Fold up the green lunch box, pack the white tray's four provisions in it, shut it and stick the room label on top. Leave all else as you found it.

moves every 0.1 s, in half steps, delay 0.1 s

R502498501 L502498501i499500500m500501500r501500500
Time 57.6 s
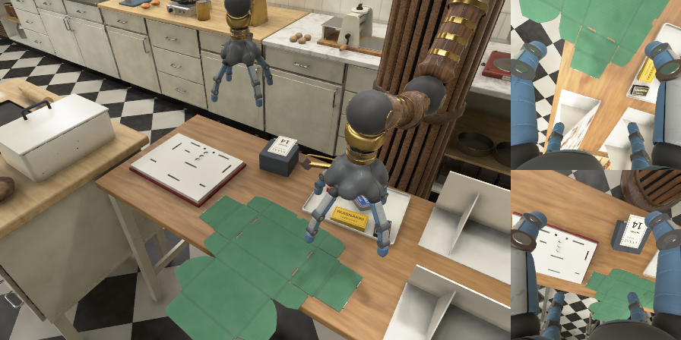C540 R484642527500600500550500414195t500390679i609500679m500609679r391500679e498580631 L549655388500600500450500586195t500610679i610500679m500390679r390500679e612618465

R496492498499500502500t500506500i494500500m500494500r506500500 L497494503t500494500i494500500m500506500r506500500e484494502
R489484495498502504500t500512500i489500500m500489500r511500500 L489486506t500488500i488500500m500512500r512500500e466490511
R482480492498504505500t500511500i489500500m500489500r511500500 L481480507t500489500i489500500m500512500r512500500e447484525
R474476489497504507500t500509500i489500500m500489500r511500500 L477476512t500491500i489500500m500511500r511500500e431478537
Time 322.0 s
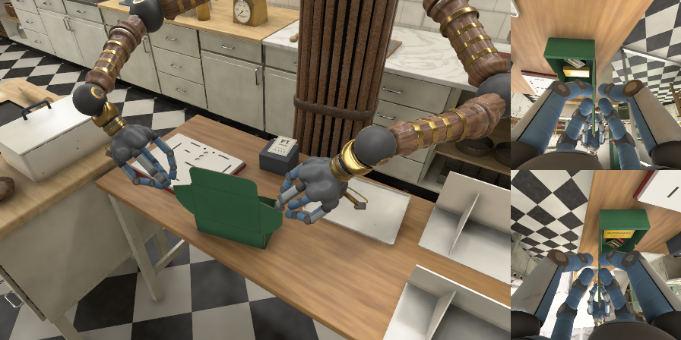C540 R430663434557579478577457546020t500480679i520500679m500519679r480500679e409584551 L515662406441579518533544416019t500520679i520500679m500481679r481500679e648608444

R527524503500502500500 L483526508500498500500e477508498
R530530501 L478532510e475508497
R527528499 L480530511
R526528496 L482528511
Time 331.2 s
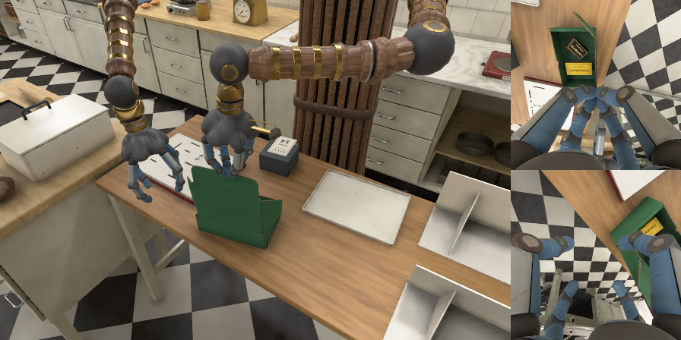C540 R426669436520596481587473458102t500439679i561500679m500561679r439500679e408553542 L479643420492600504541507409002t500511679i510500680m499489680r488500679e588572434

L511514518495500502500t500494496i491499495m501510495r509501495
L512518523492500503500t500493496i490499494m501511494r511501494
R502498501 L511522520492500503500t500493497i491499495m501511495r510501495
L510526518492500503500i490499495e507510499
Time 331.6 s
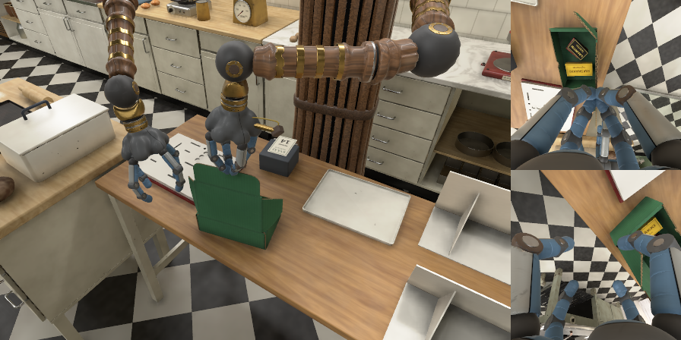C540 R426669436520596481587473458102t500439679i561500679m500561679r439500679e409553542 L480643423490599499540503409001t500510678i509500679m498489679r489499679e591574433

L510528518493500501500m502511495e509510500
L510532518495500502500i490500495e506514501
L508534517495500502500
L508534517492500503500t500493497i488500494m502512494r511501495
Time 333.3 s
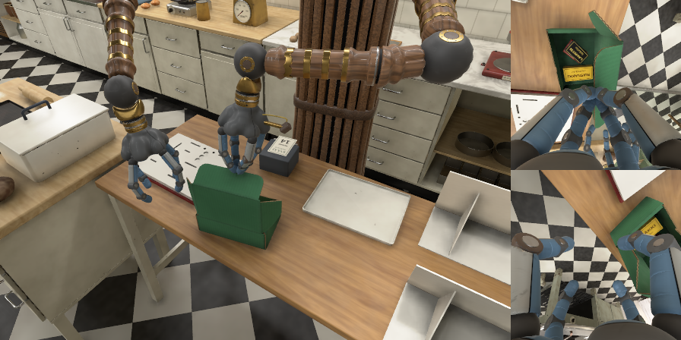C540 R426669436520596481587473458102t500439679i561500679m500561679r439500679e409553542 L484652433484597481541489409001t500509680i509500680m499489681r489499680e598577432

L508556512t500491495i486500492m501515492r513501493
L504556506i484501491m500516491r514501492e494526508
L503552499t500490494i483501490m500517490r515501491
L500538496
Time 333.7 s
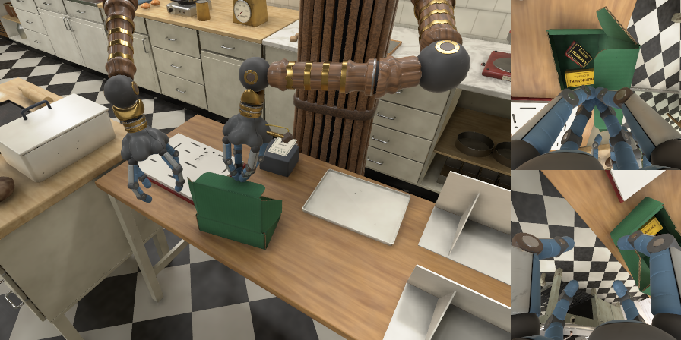C540 R426669436520596481587473458102t500439679i561500679m500561679r439500679e409553542 L485663436484597480541488410001t500509680i510499681m500488681r489499680e599583433

L503502499t500505499i499501496m500502496r500501497
L504464500t500530502i531501503m500472501r466501504
L507438490t500548501i548501500m500459500r450500502
L510428478504498500500t500548501i540500500m500458501r461500500
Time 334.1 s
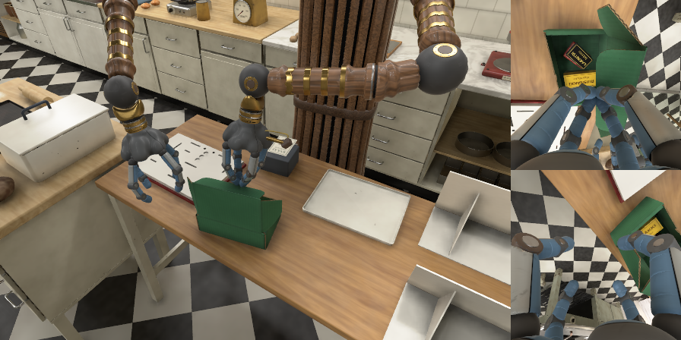C540 R426669436520596481587473458102t500439679i561500679m500561679r439500679e408553542 L485663435483596480541488410011t500516679i514500680m500485679r484500679e599584433

L523438464509492500500t500529497i529500497m500470498r474500497e518470489
Re505502489 L538456456513486501500m500484498r489500497e534478489
L551476455514478504500t500501499
L559488456513470506500
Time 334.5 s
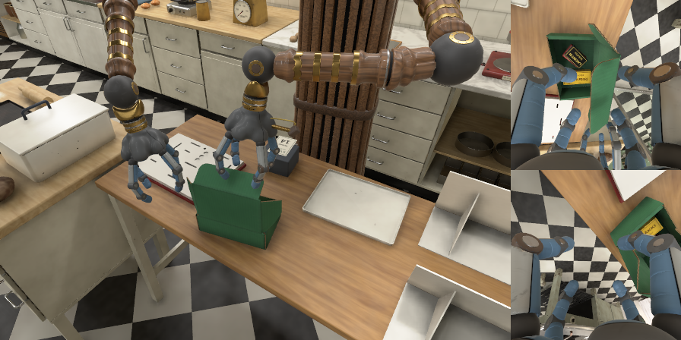C540 R426669436520596481587473458102t500439679i561500679m500561679r439500679e409552542 L489651428484597484546493412100t500563679i558500679m500443679r442500680e605577431

L560496459512468508500
L560496459514468508500t500499500
L561494457515468507500e556516503
L559496456513468506500e553514504
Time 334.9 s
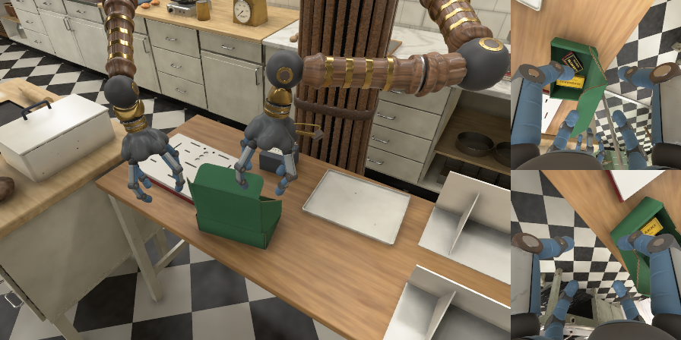C540 R426669436520596481587473458102t500439679i561500679m500561679r439500679e409552542 L501649419481598490566505425102t500561679i561500679m500440679r439500679e619581431

L554502458512468508500e550520507
L550512461512468508500e543526511
L543528462512468508500e534532513
L535548465514468508500
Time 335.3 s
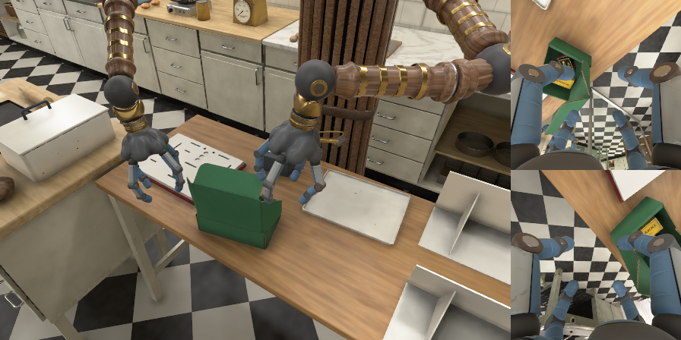C540 R426669436520596481587473458102t500439679i561500679m500561679r439500679e409552542 L513650409478597495582515445102t500561679i561500679m500440679r439500679e632585432

L526564472513470506500
L517570477511474505500
L510560483506478505500
L508542488505484504500
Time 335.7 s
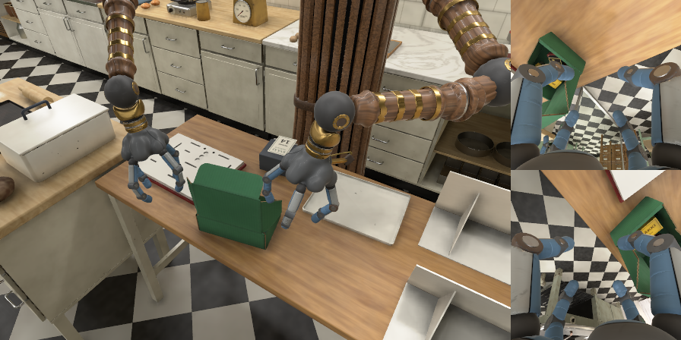C540 R426669436520596481587473458102t500439679i561500679m500561679r439500679e409552542 L518663403474596499591524466102t500561679i561500679m500440679r439500679e637596437

L506520496
hold
hold
hold
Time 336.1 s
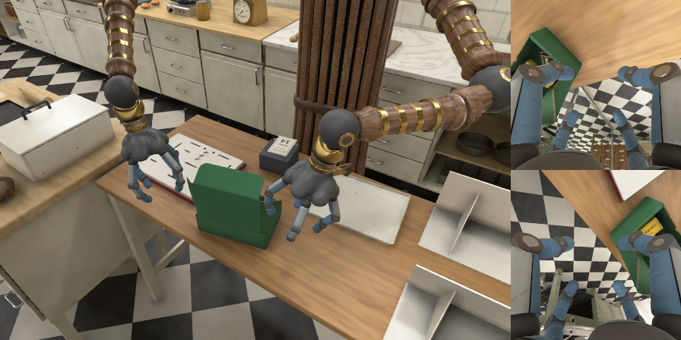C540 R426669436520596481587473458102t500439679i561500679m500561679r439500679e409552542 L519669401472596500593527474102t500561679i561500679m500440679r439500679e637600439

R520498494499494502500 L483498508500504500500e473492492
R539498487499488502500 L465498515498510499500e458490490
R544498485499486502500 L460498517498512499500e456492491
R540498489499488502500 L464498517500512500500e459494493
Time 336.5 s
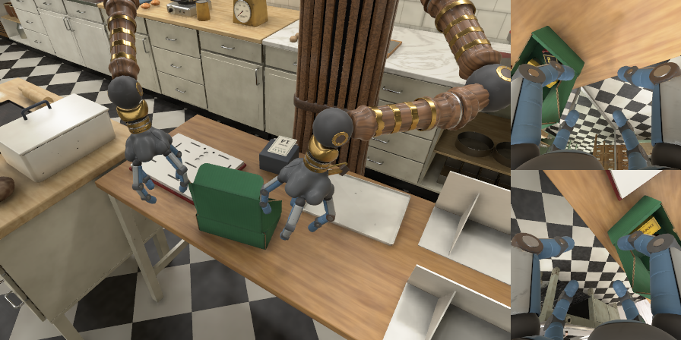C540 R430669434521596482589474462102t500439679i561500679m500561679r439500679e410552540 L515669402472596500592526470102t500561679i561500679m500440679r439500679e634599438

R535496496500496500500 L475498517500504500500
R529496500500504500500 L484498517499496502500
R526496501498508499500 L485498518499490502500
R527496499499510497500i498502500 L482498516499490502500m501499500
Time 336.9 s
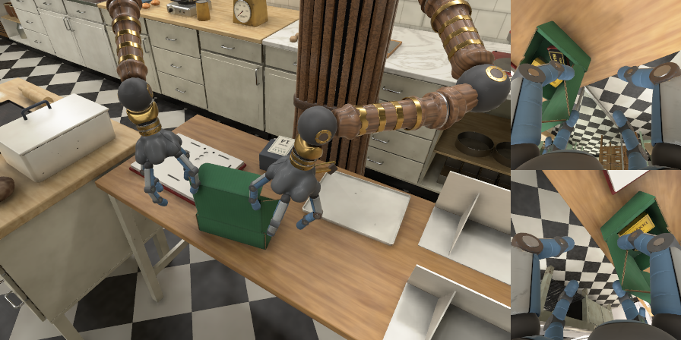C540 R437669433521596482590474465102t500439679i562498679m499561679r439500679e411551537 L509669405473596501591526467102t500561679i562501679m499440679r439500679e629598437

R528498491500502500500i496504500 L475500511500500500500
R528500482499490502500m503501501 L471500507500510500500i497497499
R528498477499482502500i496504500e518518464 L469498501498516499500
R527498479499480502500e519514467 L470496498497520501500
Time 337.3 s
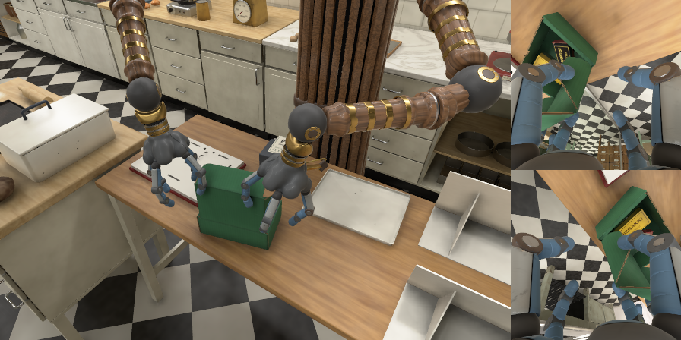C540 R443669431521596482590474465101t500439679i561499679m499560679r439500679e413551534 L503669408473596501591526467102t500561679i561501679m500439679r439500679e623599437

R523498482499482502500m501500500 L471496500497520501500i499497500
R522498486499484502500 L478498501498516499500
R513494491500490500500 L485494500i499496500
R507498499i500502500 L495496502499502502500
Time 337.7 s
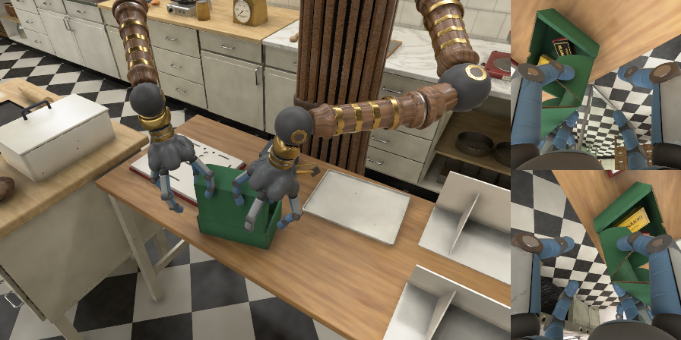C540 R447669426522596485594475478102t500439679i560500679m500560679r439500679e416553529 L497669407474596504585525454102t500561679i561501679m500439679r439500679e616596436

L501498503
R505498502497500501500 L504498502
Ri500502499m501501499 Li497496500
hold
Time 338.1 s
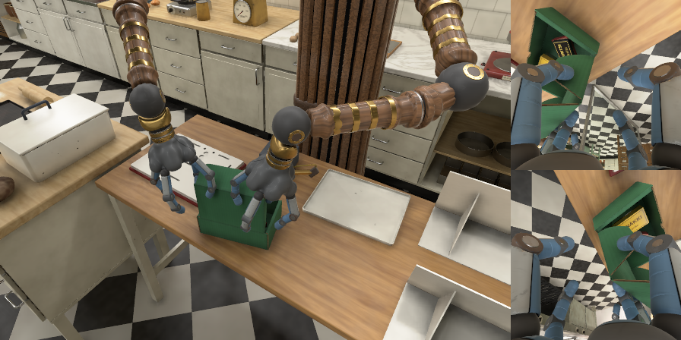C540 R448669426523596485595475480101t500439679i560500679m500560679r439500679e416554529 L496669407473596504584525452102t500561679i562501679m500439679r439500679e616596436

L504498502499498502500
R502494501492502494500i500502500m502502500 L508496501498496510500
R501492503482502487500i500502500 L514494502495492520500i496497500e551522510
R499490506474504484500 L520490505491490529500
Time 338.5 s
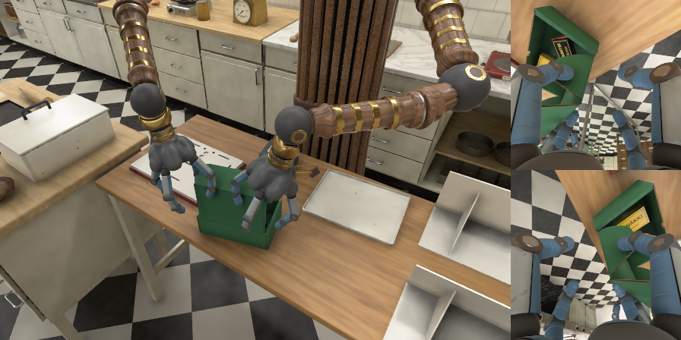C540 R448669425524595483594473480101t500439679i561500678m500560678r439500679e415554531 L497669407470595503584527453102t500561679i561499679m500439679r439500679e618598436

R501488507471504482500 L522488505490490533500
R502488505471498481500m501501501e474562567 L518490504490494533500
R503490503473492481500e483570558 L514490504491500531500
R506492501474484484500 L506492505492512527500i499498499
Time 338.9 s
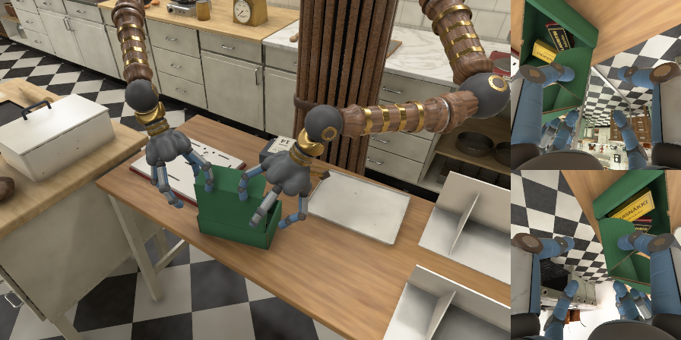C540 R448666426536586464590458487103t500439679i561499678m500561679r439500679e407563546 L500666407450586493579542455102t500561679i559499679m500439679r439500679e636607442

R509492500478478486500m500499500 L499494506494522524500i500498499
R511494500483472488500i499503501 L495496506494528519500i501499499
R511496500486470492500m499499500 L493496506495532515500i502498500
R515496500488468492500i498503501e520548480 L493494506496532514500
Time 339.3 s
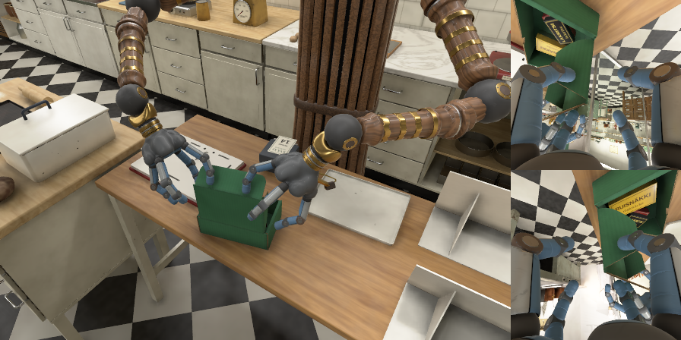C540 R449664425551576459585448509103t500439679i561500679m501562679r439500679e407579554 L499665408435576497563552442102t500561679i558500678m500439679r439500679e643613447

R518496499491468496500i498503500 L491494509496532509500i502498501
R516498498498474504500 L491496509496528498500e469478482
R517500497505480513500 L490500508496522489500i502498501e457462470
R518502495512488523500 L488502508495514478500i501499500
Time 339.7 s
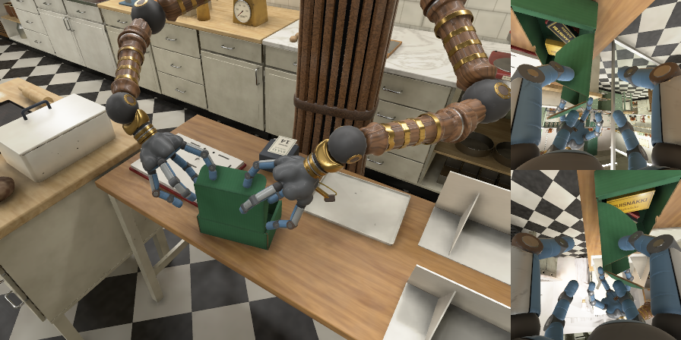C540 R452664425561572468579448532102t500439679i562501680m499561679r439500679e410585550 L497664410432573511544552427102t500561679i561499679m500439679r439500679e640611445

R519504497515494529500i497501499 L488504508494506469500
R515504496514496528500i497500499m501499500 L489504504493502471500
R512504499510498522500i496500499 L491504505495502476500i499500500
R511504505505496513500i496499499e510474474 L498504510495504487500i498500500m500501500
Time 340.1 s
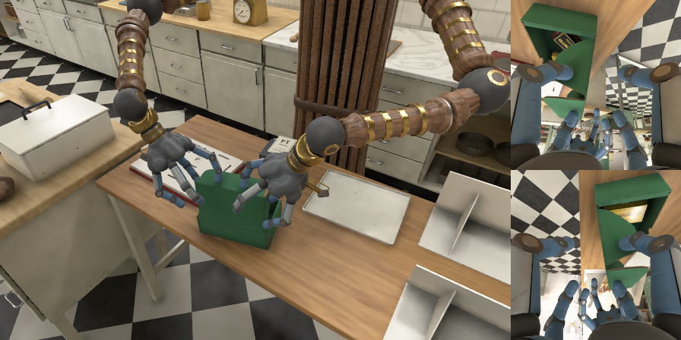C540 R454665425551583478584458534102t500439679i562502679m499561679r439500679e412574540 L495665411446583513547542422103t500561679i563499679m500439679r439500679e630600438

R512504512497496507500m501499500 L503504517495504498500
R511504518494496504500 L506506520493504501500i497499500
R512504521494494504500i497500500 L506506520492506503500m501501500
R511504518495494502500 L506506520494506504500i497498500
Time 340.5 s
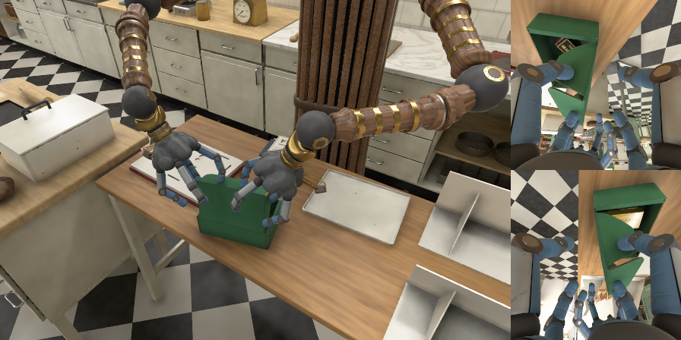C540 R456666427545587480586464537102t500439679i561500678m500561679r439500679e411571540 L495666414453588512546535419103t500561679i562501679m499439679r439500679e628598437

R510506516495494502500m501499500 L506506520495506502500
R511508518493492501500 L506508520494508504500m502502500
R512508521491492500500 L505510522493508506500
R512510523490490498500m502499500e495518520 L506510525492510507500i498498499e515512507
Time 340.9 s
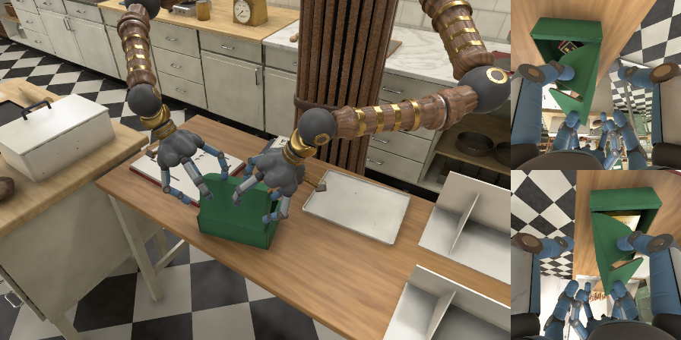C540 R458667431545587479584467543102t500439679i560499679m500561679r439500679e410572544 L496667418451587511540533415103t500561679i561500679m499438679r439500679e631600438

R512510523490488498500i499502500 L508510526492510507500
R512510523489490500500 L509510524495510506500
R512508521492492499500m501498500 L505510522495510506500
R509504513495494498500 L504506515496506505500i499498500
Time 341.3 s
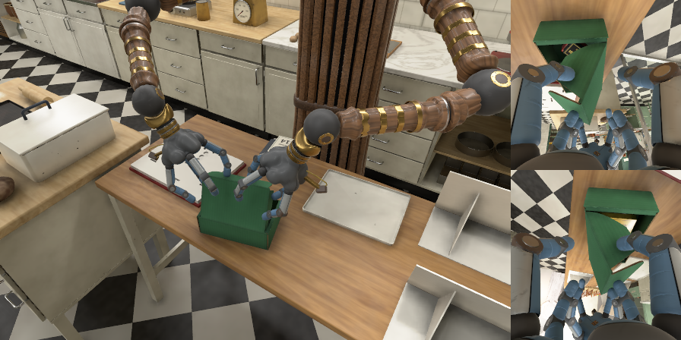C540 R460670435548585476579470553102t500439679i559499679m501561679r439500679e408575550 L497670423448585510532531410103t500561679i560500678m500439679r439500679e635603440

R505500504i500503500m500498500 Lm501502500
hold
hold
R508506512496496500500 L504506511497506503500i500498501
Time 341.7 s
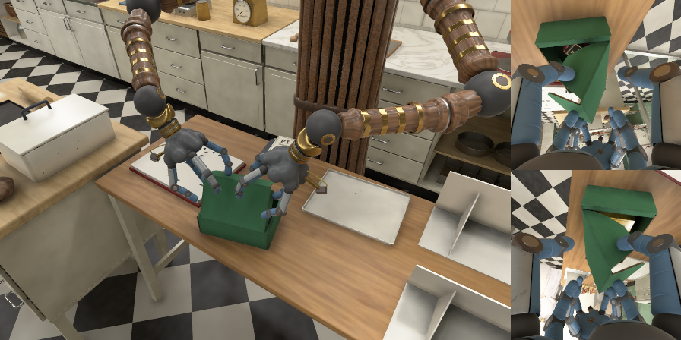C540 R461670437549584476578470556102t500439679i560500679m501560679r439500679e407578552 L497670425446584511528530409103t500561679i560500678m500439679r439500679e637605441

R512516523491490500500m499499500 L507516523493512506500
R514520526490486502500e501522513 L509520528490516507500
R514520526489484504500i500502501e501516507 L509522528489516504500
R513524524490486507500 L509524524488514501500i499499500m501502500
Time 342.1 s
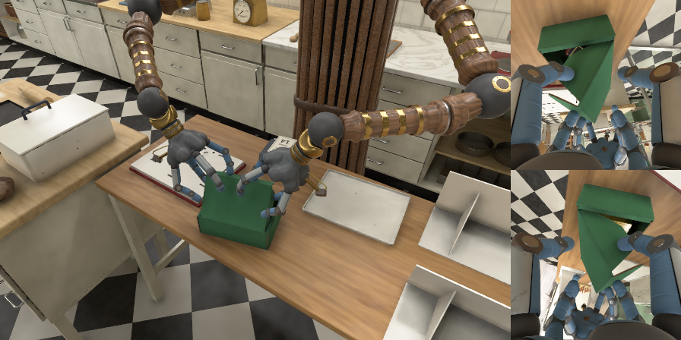C540 R463673441550583475574474563101t500439679i560500679m500560679r439500679e407580555 L498673428445583511520526406102t500561679i561499679m500439679r439500679e639607442

R512526521491488509500 L507524523487514499500
R511524518491488509500i500501500 L505524522486512496500i499500500
R510522518491490509500m501500500 L505522518488510497500
R506514511i499500500 L504514511
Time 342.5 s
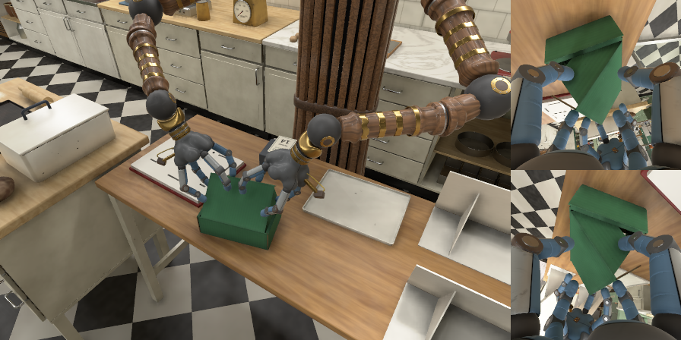C540 R465679445548584474568483572101t500439679i561501680m499560679r439500679e406582558 L499679433447584509510517402102t500561679i561499679m500440679r439500679e640608443

R505502504i499500499
L504500502498500499500i500501500
Ri499500499
Ri499499500 Lm500501500
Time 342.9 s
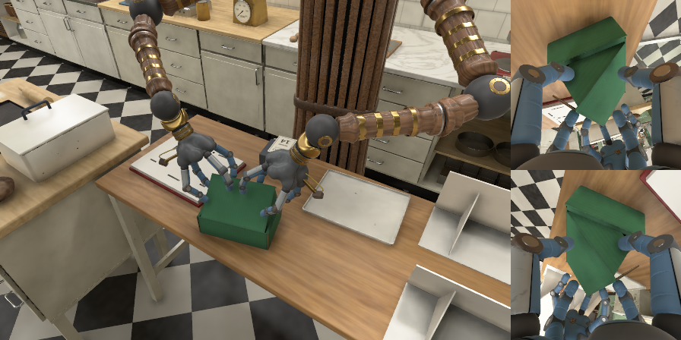C540 R465681446547584474567486573102t500439679i561501679m500561679r439500679e406583559 L499681435447585509508515401102t500561679i560499679m500440679r439500679e639608443

Rm500500499 L503498499
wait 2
R504500500i498500500 Lm500501500
Rm500500501
hold
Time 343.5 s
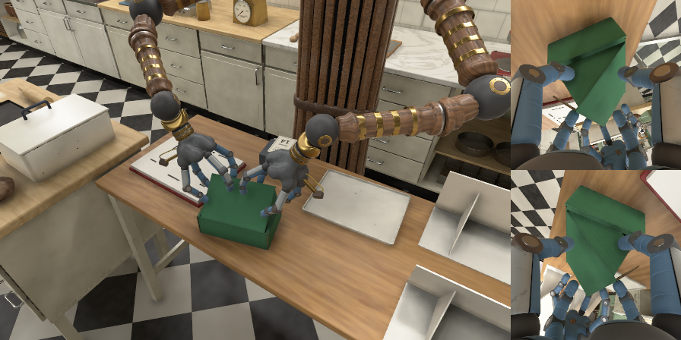C540 R466681446547584474567486573102t500439679i561500679m500561678r439500679e406583559 L499681434448585508507514401102t500561679i560500679m500440679r439500679e639608443

hold
R491490500501498494500 L511488494506500507500m501500500
R478480501504500486500 L523478484513498510500e528500506
R467474500506506487500i499500500 L531472475514492508500e532496506
R462474501506512492500i501500500m500499500 L535468472509486504500e531494505
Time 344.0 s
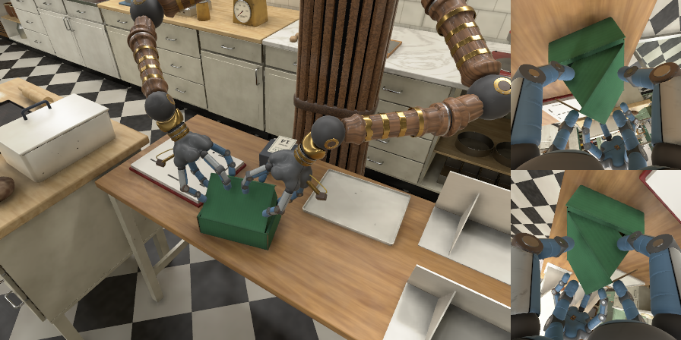C540 R464679446550583475566483574102t500439679i560500679m500561679r439500679e407585560 L501679433445583511507518402102t500561679i560500679m500439679r439500679e643608444

R465476500504512495500 L529456480506486501500e525486498
R471480500504512495500 L516442490504490500500t500497500i497500500m499503500r503500500e511476490
R482488501 L503440499501494494500t500492500i494500500m499509500r508500500
L491446511497496488500t500489500m499511500r511500500
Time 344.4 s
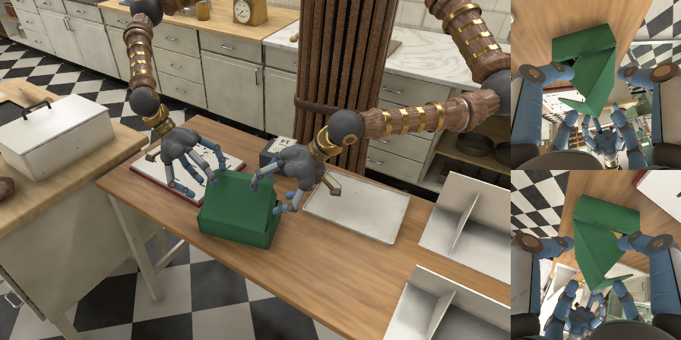C540 R456674446553581474571475566103t500439679i560500679m500562679r439500679e405583563 L507669428442581511517525405102t500561679i560500679m501440679r440500679e650605444

L482458516494492480500t500495500i494500500m500505500r505500500
L478470519490488474500t500496500i494500500m500504500r505500500
Rm501498499 L477480522487486470500t500497499i495500499m500504499r504500499
L475484526487486470500t500493498i490500497m500511497r511500497
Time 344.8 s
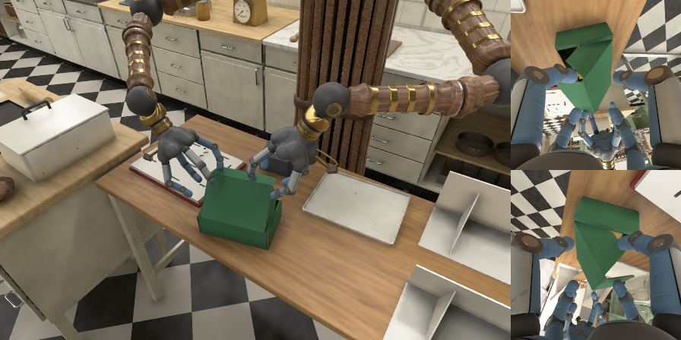C540 R455673446553581474571474566103t500439679i561500679m500562679r439500679e405583563 L504660430454589504526518405084t500552679i553500679m500448679r448500679e641594437

Rm501497499 L475488526489488471500t500499499i497500499m500503499r502500499
L472492529489488471500t500501501i501500501m500498501r498500501e387450482
L460502539490488474500
L450514552491490476500
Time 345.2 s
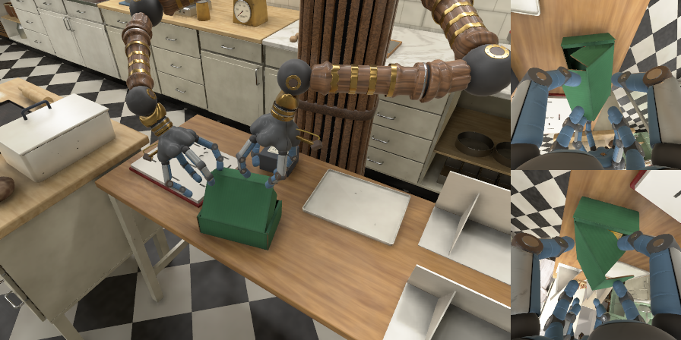C540 R455673446553581474571474566102t500439679i561500679m500561678r439500679e405583563 L499658435475596492538502407075t500549678i547500678m500454678r453500678e620583431

L448522558492492479500i501500500
Rm501497500 L455526552493492481500
L471530535494494489500
L487534518496498494500e459510514
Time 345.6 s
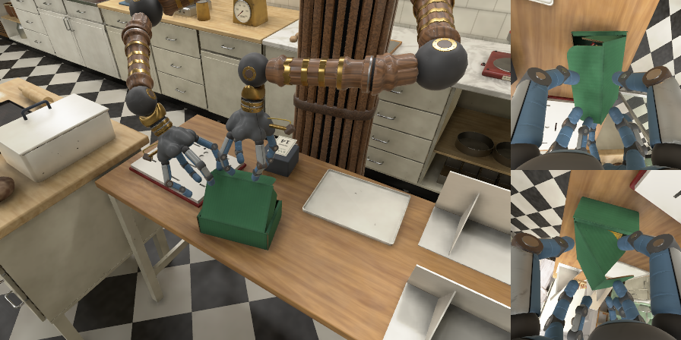C540 R454673446553580474571474566102t500439679i561500679m500561678r439500679e405583563 L488662446492599485544490411079t500550679i550500679m500451679r451500679e595582434

Rm502497500 L499536506e481512509
L504532502
R504498500 L504518502
hold
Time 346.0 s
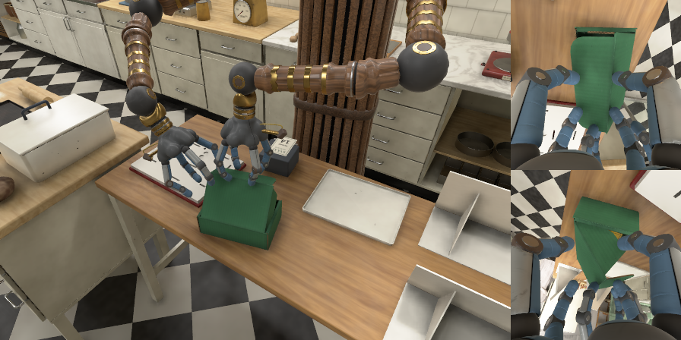C540 R455673446553581474571474566101t500439679i561500679m501560679r439500679e405583563 L486670448495599484545488411079t500550679i550500679m500451679r450500679e590584436

Rm499500500
hold
R501498503m499501500
R486494511499496497500m499502500e502508501
